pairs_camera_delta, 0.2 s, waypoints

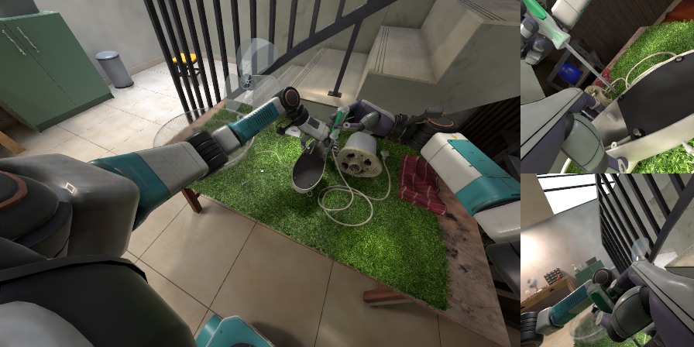R 205 -141 469, -96 29 7, -24 -88 41, 8, tips 17 34 121, 21 59 122, 5 54 120, -12 55 119, -27 56 107. L 212 -89 657, 23 55 80, -89 -21 40, 70, tips 15 -7 122, 21 -96 121, 3 -89 123, -12 -87 119, -28 -88 105. Camera 544, 0 -64 -77

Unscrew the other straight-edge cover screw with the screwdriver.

R: position x=+1 y=+4 z=-1 rotation rx=-0.3 ry=-1.7 rz=-3.9 grip=-8 thumb thumb_x=-1 thumb_y=+28 thumb_z=-14 index index_x=-1 index_y=-14 index_z=-4 middle middle_x=+0 middle_y=-7 middle_z=-4 ring ring_x=+0 ring_y=-1 ring_z=+0 little little_x=+0 little_y=+0 little_z=+0 | L: position x=+0 y=+0 z=+1 rotation rx=-0.1 ry=+0.2 rz=-0.1 grip=-15 thumb thumb_x=+2 thumb_y=-14 thumb_z=-1 index index_x=+0 index_y=+5 index_z=+1 middle middle_x=+0 middle_y=+8 middle_z=+0 ring ring_x=+0 ring_y=+2 ring_z=+0 little little_x=+0 little_y=+0 little_z=+0
